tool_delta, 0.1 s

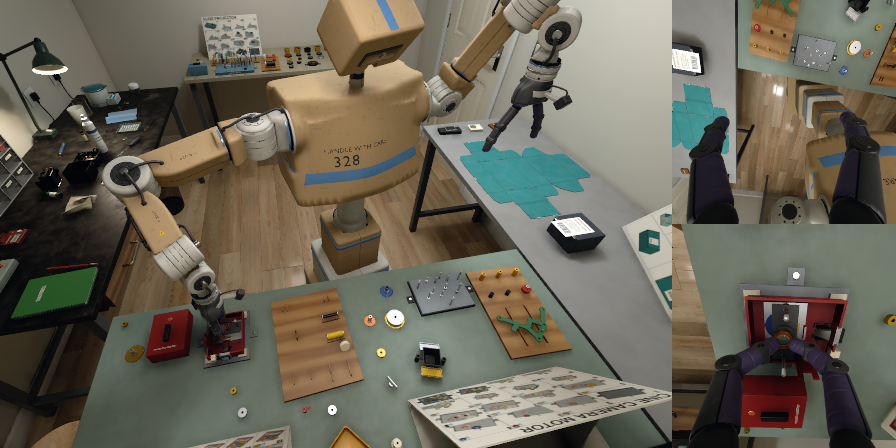R -323 825 425, 0 100 0, 19 0 -98, 9, tips 0 -13 146, 0 13 147. L 423 410 689, 0 100 0, -92 0 -40, 126, tips 0 75 146, 0 -74 147. Base. Camera 888, -1 71 70, 100 1 0

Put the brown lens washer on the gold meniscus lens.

R500502500500500500491t500506498i500491497 L500500500 B500500500
